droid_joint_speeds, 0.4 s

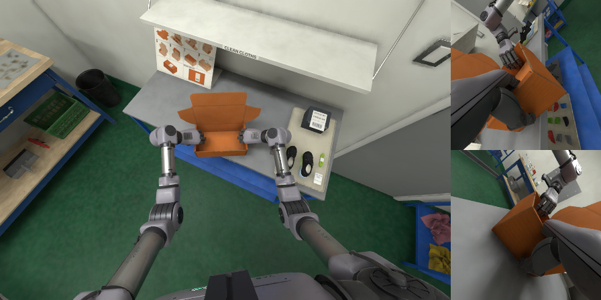R joints 16 5 85 52 -75 -94, 555 -165 22, 42 15 -90, 7 98 19, 6, tips 15 39 122, 22 60 124, 5 61 124, -12 62 121, -32 67 109. L joints 26 -5 75 41 -85 -95, 571 93 38, 30 -16 -94, 7 99 -14, 26, tips 15 -26 125, 22 -68 125, 5 -66 125, -12 -61 122, -32 -64 109. Torso joints 551. Base. Head -8 69. Camera 215 -8 788, 36 -5 -93, -14 -99 0

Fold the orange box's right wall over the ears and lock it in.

[0.01, 0.00, -0.06, 0.01, 0.03, -0.04, 1.00, 0.000, 0.000, 0.000, 0.000, 0.000, 0.000, 0.000, 0.000, 0.000, 0.000, 0.000, 0.000, 0.000, 0.000, 0.000, -0.10, 0.06, 0.10, 0.14, 0.17, -0.14, 0.87, 0.001, -0.014, 0.000, -0.001, 0.012, 0.000, 0.000, 0.012, 0.000, -0.001, 0.005, -0.001, 0.003, 0.016, 0.000, -0.001, 0.000, 0.000, 0.000, 0.00, 0.00]
